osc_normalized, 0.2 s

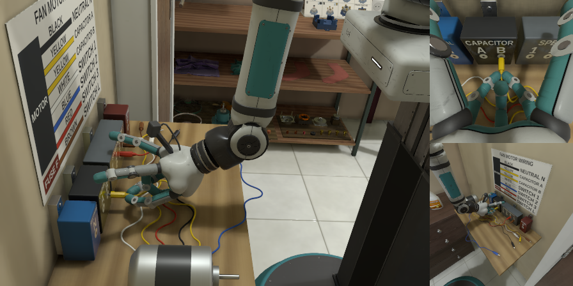R 611 236 46, 83 2 -56, -44 -59 -67, 83, tips 0 -119 127, 112 -36 129, 6 6 147, 12 -17 93, -8 -3 147. Base. Camera 492 847 556, -4 -85 -53, -100 1 7

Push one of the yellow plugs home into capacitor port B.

[0.007, -0.001, 0.003, 0.000, 0.000, 0.000, -0.01, 0.000, 0.000, 0.000, 0.000, 0.000, 0.000, -0.007, -0.001, -0.004, 0.000, 0.000, 0.000, 0.000, 0.000, 0.000, 0.000, 0.000, 0.000]
